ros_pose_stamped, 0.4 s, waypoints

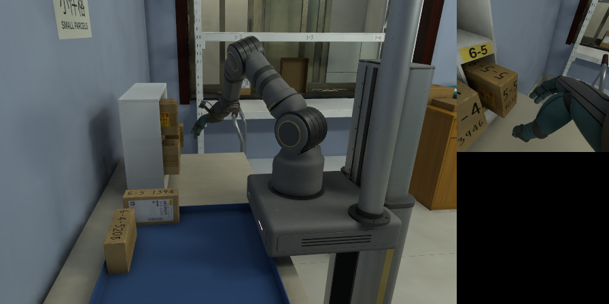R 318 -512 137, 58 7 -81, 10 -100 -2, 54, tips 13 6 104, 17 72 105, 3 72 105. Base. Camera 330 767 527, -11 -93 -34, -99 11 1
pose: {position: {x: 0.3184, y: -0.5124, z: 0.1372}, orientation: {x: -0.951, y: -0.044, z: -0.307, w: 0.022}}
gripper: {position: 0.0538}
thumb: {thumb_x: 0.0128, thumb_y: 0.0060, thumb_z: 0.1045}
index: {index_x: 0.0175, index_y: 0.0724, index_z: 0.1052}
middle: {middle_x: 0.0034, middle_y: 0.0723, middle_z: 0.1053}
base: {forward: 0.0000, left: 0.0000, turn_left: 0.000}

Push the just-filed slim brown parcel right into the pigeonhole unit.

pose: {position: {x: 0.3547, y: -0.4942, z: 0.1314}, orientation: {x: -0.945, y: -0.121, z: -0.301, w: 0.050}}
gripper: {position: 0.0536}
thumb: {thumb_x: 0.0127, thumb_y: 0.0061, thumb_z: 0.1045}
index: {index_x: 0.0173, index_y: 0.0723, index_z: 0.1053}
middle: {middle_x: 0.0034, middle_y: 0.0730, middle_z: 0.1053}
base: {forward: 0.0001, left: 0.0000, turn_left: 0.000}
